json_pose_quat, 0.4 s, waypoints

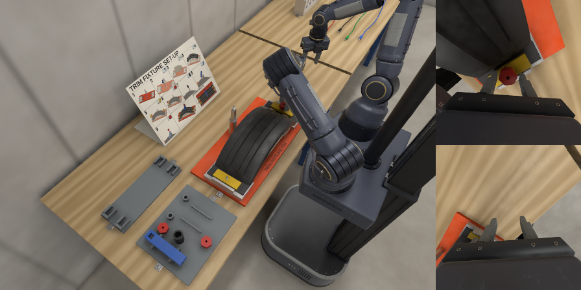R 380 -322 172, 0 0 -100, -72 -70 0, 50. L 378 -108 74, 0 1 -100, 77 -63 0, 48. Base. Camera 66 834 1046, 35 -48 -80, -81 -58 -1
{"right": {"position": [0.380, -0.322, 0.172], "rotation": [0.002, -0.921, 0.390, 0.002], "gripper": 0.050}, "left": {"position": [0.378, -0.108, 0.074], "rotation": [0.002, -0.904, -0.427, -0.002], "gripper": 0.048}, "base": [0.000, 0.000, 0.000]}

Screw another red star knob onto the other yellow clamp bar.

{"right": {"position": [0.379, -0.321, 0.172], "rotation": [0.001, -0.921, 0.390, 0.002]}, "left": {"position": [0.379, -0.098, 0.131], "rotation": [0.002, -0.903, -0.429, -0.002]}}
